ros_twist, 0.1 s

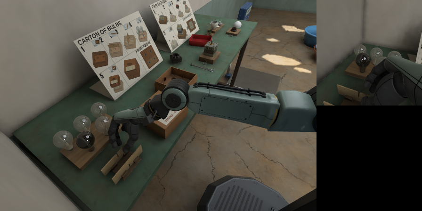R 551 263 61, 1 50 -86, 100 4 4, 19, tips 19 37 149, 31 75 150, 8 75 150, -13 48 80. Camera 246 413 546, 46 -54 -71, -80 -60 -6

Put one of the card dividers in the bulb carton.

twist: {linear: {x: 0.000, y: 0.003, z: -0.062}, angular: {x: 0.00, y: 0.00, z: 0.00}}
gripper: {position: 0.019}
thumb: {thumb_x: 0.000, thumb_y: 0.000, thumb_z: 0.000}
index: {index_x: 0.000, index_y: 0.000, index_z: 0.000}
middle: {middle_x: 0.000, middle_y: 0.000, middle_z: 0.000}
ring: {ring_x: 0.000, ring_y: 0.000, ring_z: 0.000}
